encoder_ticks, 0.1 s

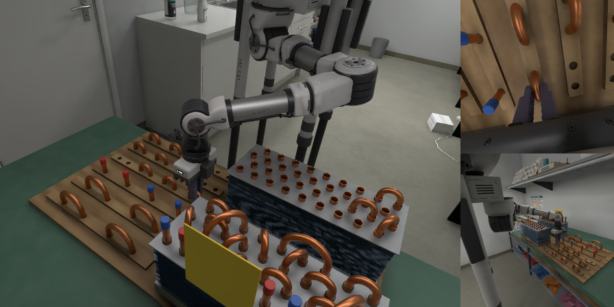R joints -65 94 101 115 91 78 39, 677 62 50, 0 0 -100, -100 -1 0, 12. Torso joints 672. Base. Camera 1113 415 596, -69 -41 -59, -55 83 7
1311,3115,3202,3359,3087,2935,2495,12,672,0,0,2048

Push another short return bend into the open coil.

1309,3124,3190,3362,3075,2942,2496,0,672,0,0,2048
